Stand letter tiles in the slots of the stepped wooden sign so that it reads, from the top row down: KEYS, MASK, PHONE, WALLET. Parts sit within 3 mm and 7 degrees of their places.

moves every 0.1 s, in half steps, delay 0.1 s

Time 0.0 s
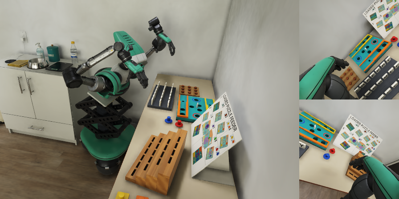C529 R488620513501600499592499461096t515488623i521606624m504606625r487607622l472604602e396621516 L532601611500600500408500539096t515512623i521394624m504394625r487393622l472396602e526605686

hold
R497492501 L497492501
R494476503499500497500e498484496 L494476503498500499500e491476504
R493458505e492466493 L491458504499500497500e489458507
R491444504e490444497 L488444505e488448505
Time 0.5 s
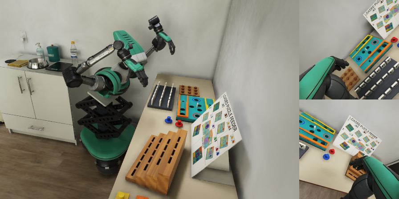C529 R488615513502600499592498461096t515488623i521606624m504606625r487607622l472604602e396617516 L532596612500600499408501539096t515512623i521394624m504394625r487393622l472396602e524600686

R495442501e494436503 L494442503e493452496
R500448500e493438505 L500448500500500500500e494456494
R504456498e491444504 L504456498e495460497
R503464499e489448503 L504464498e497464501
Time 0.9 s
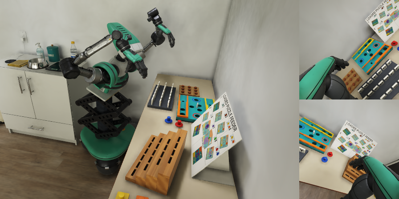C529 R487603513502600499592498461096t515488623i521606624m504606625r487607622l472604602e394604517 L531585612501600500408501539096t515512623i521394624m504394625r487393622l472396602e522590685

R503464499e490448501 L503464499e497464501
R503464499e492446502 L503462499e497464501
R504470498e493450500 L505470499499500502500e498466503
R505486499501500503500e495464497 L508488498501500503500e501478505
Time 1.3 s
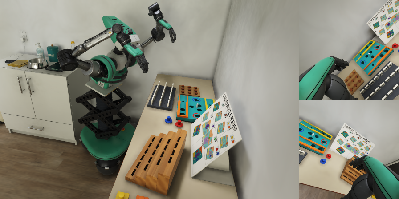C529 R487596513502600499592498461096t515488623i521606624m504606625r487607622l472604602e392592518 L531577612500600499408501539096t515512623i521394624m504394625r487393622l472396602e522583686

R505500499e500486496 L508500498
hold
hold
hold
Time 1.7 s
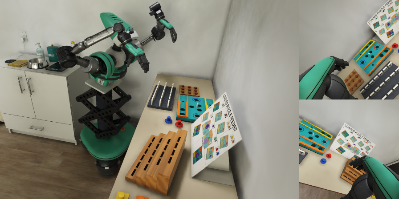C529 R488596513500600500592500461096t515488623i521606624m504606625r487607622l472604602e392590517 L533578611499600500408499539096t515512623i521394624m504394625r487393622l472396602e522582686

hold
B500499500
B500495499
B501488498
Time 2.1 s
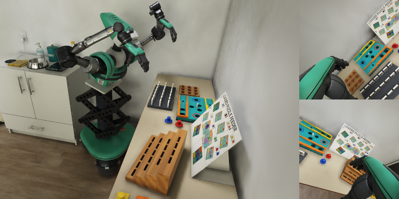C529 R488596512500600499592499461096t515488623i521606624m504606625r487607622l472604602e392590516 L532577611499600500408500539096t515512623i521394624m504394625r487393622l472396602e522582685

B502481497
B502475497
B503469496
B503462495
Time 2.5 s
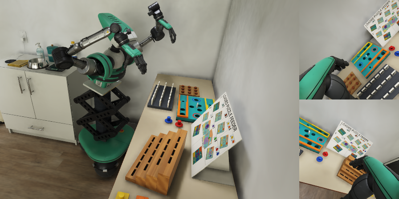C529 R483596502500600499592499460096t515488623i521606624m504606625r487607622l472604602e387590507 L529577600499600500408500540096t515512623i521394624m504394625r487393622l472396602e519582674

B504457494
B504452493
B504447492
B504443492
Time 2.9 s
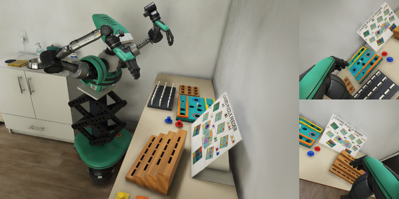C529 R474596481500600499591499458096t515488623i521606624m504606625r487607622l472604602e378590488 L522578579499600500409500542096t515512623i521394624m504394625r487393622l472396602e513582653

B505440491
B505437491
B505434491
B506432491
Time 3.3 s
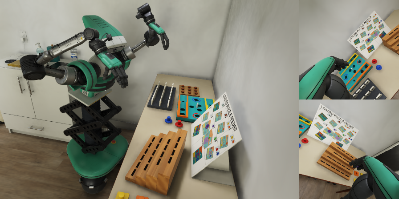C529 R462596455500600499590499456096t515488623i521606624m504606625r487607622l472604602e366590464 L512577551499600500410500544096t515512623i521394624m504394625r487393622l472396602e505582626

B506432490
B505432490
L499500502 B505432490
B506433491
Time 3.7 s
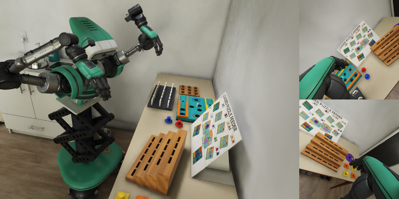C529 R447596426500600499589499454096t515488623i521606624m504606625r487607622l472604602e352590438 L500577520500600500411500547096t515512623i521394624m504394625r487393622l472396602e496582595

B506436491
B505438491
B504441491
B504445492
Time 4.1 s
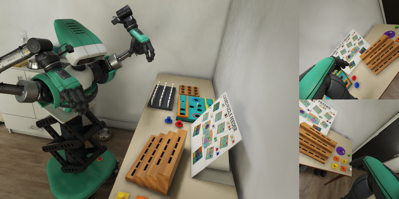C529 R433596399500600500587500451096t515488623i521606624m504606625r487607622l472604602e338590415 L488578492499600500413500549096t515512623i521394624m504394625r487393622l472396602e486582568

B504450493
B504454494
B504460494
B503466495
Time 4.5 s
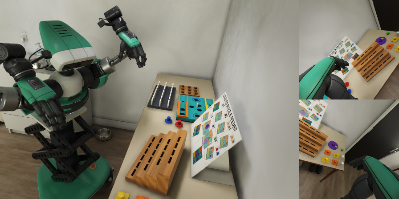C529 R422596380500600500586499449096t515488623i521606624m504606625r487607622l472604602e328590398 L479577472500600500414500551096t515512623i521394624m504394625r487393622l472396602e479582548

B502472496
B502478497
B502484498
B501491499
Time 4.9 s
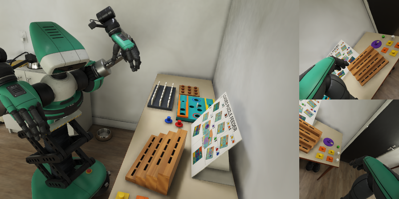C529 R416596371500600500586499449096t515488623i521606624m504606625r487607622l472604602e322590389 L474577462500600500414500551096t515512623i521394624m504394625r487393622l472396602e475582538

hold
hold
hold
hold
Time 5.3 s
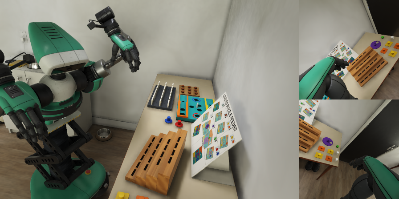C529 R416596371500600499586499449096t515488623i521606624m504606625r487607622l472604602e322590388 L474577462500600500414500551096t515512623i521394624m504394625r487393622l472396602e474582537

hold
hold
hold
hold
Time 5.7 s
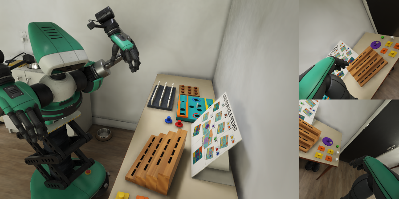C529 R416596370500600499586499449096t515488623i521606624m504606625r487607622l472604602e322590388 L474577462500600500414500551096t515512623i521394624m504394625r487393622l472396602e474582537

hold
Li501500500r500507501l500501500
Li502500500m501500500r500533498l502518507
Lm502500500r502561474l505549500
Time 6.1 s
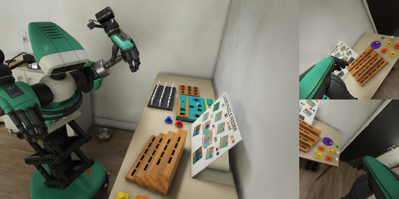C529 R416596370500600499586499449096t515488623i521606624m504606625r487607622l472604602e322590388 L474577462500600500414500551096t515512623i522395624m504394625r487406623l472401605e475582537

Li502500500r502553453l507562474
Lr504528453l505542454
Lr502506474l502513462
Lr500501492l501500483
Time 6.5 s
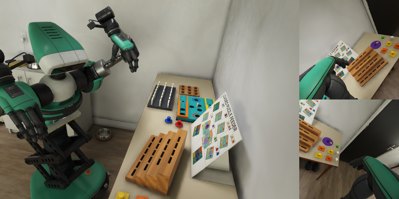C529 R416596370500600499586499449096t515488623i521606624m504606625r487607622l472604602e322590388 L474577462500600500414500551096t515512623i524395624m506394625r490460571l478462566e475582537

Lr500500495l501500494
L503500511t500495501i500508501m500505500l501500496e499498513
L514502531t500490501i500514501m500511500e496496544
L524504558t500489501i500514500m500512500r500500499e491498571
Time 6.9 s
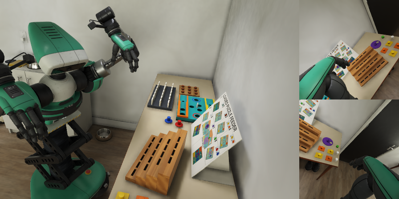C529 R416596370500600499586499449096t515488623i521606624m504606625r487607622l472604602e322590388 L475578464500600500414500551091t515507624i524403626m506399625r490460567l479461560e474581541

L534506585500498500500t500487500i500511500m500512500e495514585
L541508600t500488500i500512500m500512500e501530586
L543512601500498500500t500488500i500513500m500512500e501540582
L543514601501496498500t500487500i500512500m500512500e497542577
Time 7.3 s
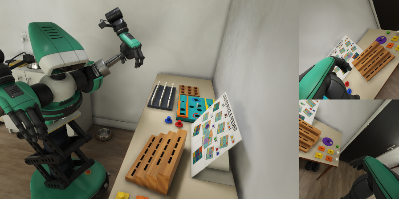C529 R416596371500600499586499449096t515488623i521606624m504606625r487607622l472604602e322590388 L483580484500600499414500550059t515491624i524420625m506415625r490460566l479461559e474587559

L541518600503494499500t500489500i500512500m500512500e492544574
L541518600503494499500t500490500i500512500m500512500
L541522600503494499500t500491500i500505500m500512500
L541524600502494497500t500490500i500504500m500505500
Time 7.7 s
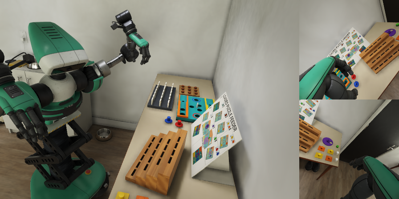C529 R416596370500600499586499449096t515488623i521606624m504606625r487607622l472604602e322590388 L493584505501600501412501547031t515478624i524433625m506431625r490460566l479461559e471597575

L541528597502494497500t500497500i500502500m500505500
L541530597504494498500t500496500
L541532597503492499500t500498499i500502499m500502499
L542534596501492498500t501491498i499505499m500504498r500499498l500500499
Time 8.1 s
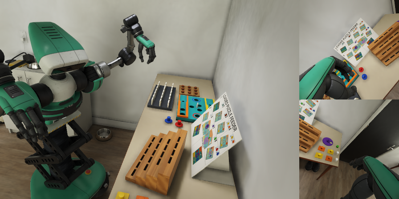C529 R416596370500600499586499449096t515488623i521606624m504606625r487607622l472604602e322590388 L501591526503600502409501542022t515472624i524436625m506435625r490460566l479461559e466608588

L540536595502492497500t500499500i499500500m501500500r500500499l500500501
L540538595502492497500t500496499i500502500m500502500r500500499l500500499
L538542594502492497500t499502501i500498501m500499501r500500501l500500501
L538544594504490498500
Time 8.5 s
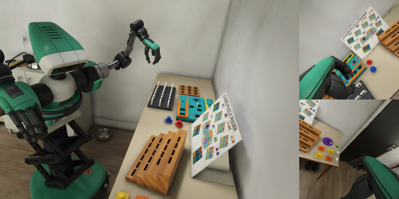C529 R416596370500600499586499449096t515488623i521606624m504606625r487607622l472604602e322590388 L510599547504600503407503537016t515468623i523438625m506437625r490460565l479461559e457618597

L539546592504490498500i500498500
L539548592502492497500t500501500m500499500
L537550591502492497500e460536525
L536552590502492497500
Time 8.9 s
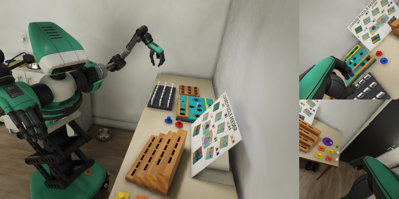C529 R416596370500600499586499449096t515488623i521606624m504606625r487607622l472604602e322590388 L518610566505600505405504531020t515470624i523436625m506436625r490460566l479461560e447625603

L537552588502492497500
L538554587502492497500
L536558586502492497500
L536560586502494497500e474520508
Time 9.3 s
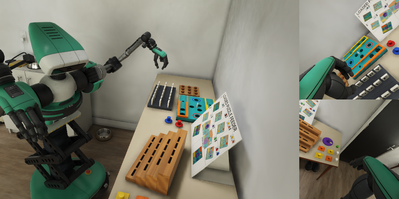C529 R416596370500600499586499449096t515488623i521606624m504606625r487607622l472604602e322590388 L526622585507600506403505525020t515471624i523436625m506436625r490460566l479461560e440630606

Re500504500 L536562586502494497500e481520505
L535562583501494498500
L535562583501494498500
L533566582502496497500
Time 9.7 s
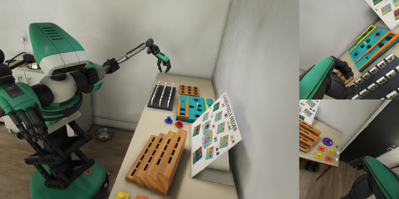C529 R416596370500600499586499449096t515488623i521606624m504606625r487607622l472604602e322591388 L534635603507599507403506522020t515471624i523436625m506436625r490460566l479461560e437632607

L534566580502496497500
L532570576
Re498500499 L529578565501498498500e506510497
L520580549
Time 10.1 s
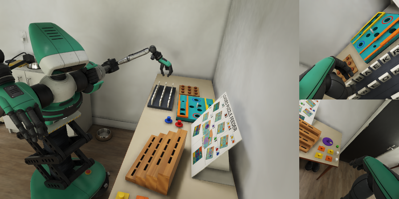C529 R416596370500600499586499449096t515488623i521606624m504606625r487607622l472604602e322591388 L540651619508599508402506520020t515471624i523436625m506436625r490460566l479461560e437633607

L513570526
L504552509
L500524500
hold
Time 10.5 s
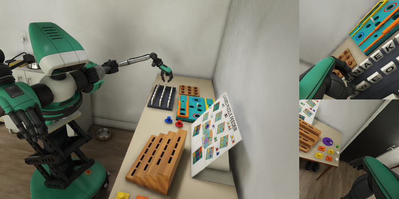C529 R416596371500600499586499449096t515488623i521606624m504606625r487607622l472604602e322591388 L542662623509599508402507520020t515471624i523436625m506436625r490460566l479461560e436634607

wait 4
L501498498
hold
hold
hold
L497510501500498500500
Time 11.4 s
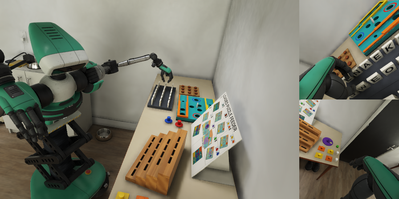C529 R416596370500600499586499449096t515488623i521606624m504606625r487607622l472604602e322591388 L542662623509599508402507519020t515471624i523436625m506436625r490460566l479461560e436634607

L495522501
L495528501
L497526501
L498526499
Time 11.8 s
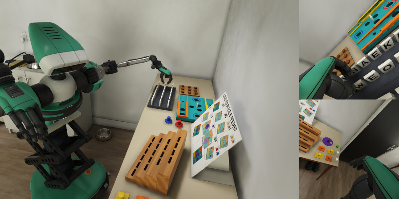C529 R416596371500600499586499449096t515488623i521606624m504606625r487607622l472604602e322591388 L541667623509599509402507519020t515471624i523436625m506436625r490460566l479461560e434635607

L500526500t500498500i500502500m500502500
L500528500t500496500i500504500m500505500
L500526500t500496500i500504500
L498518499t500496500i500504500m500505500e498510499
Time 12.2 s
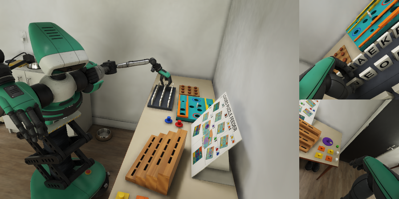C529 R416596370500600499586499449096t515488623i521606624m504606625r487607622l472604602e322591388 L541673623509599509402507519013t515467624i523439625m506440625r490460566l479461560e433636607

L500510500t500497500i500504500m500505500
Lt500497500i500505500m500505500
Lt500496500i500505500m500505500
Lt500501500i500505500m501500500
